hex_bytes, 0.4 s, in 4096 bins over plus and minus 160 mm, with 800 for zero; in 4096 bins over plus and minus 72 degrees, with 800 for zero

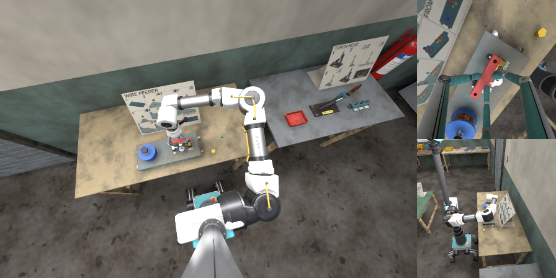R -178 869 321, 0 100 0, 24 0 -97, 27, tips 0 -20 198, 17 10 199, -17 10 199. Base. Camera 975, 0 93 36, 100 0 0

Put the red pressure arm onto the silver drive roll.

7F779183E7F27FC7FEEEA800800800800800800800800800800800800
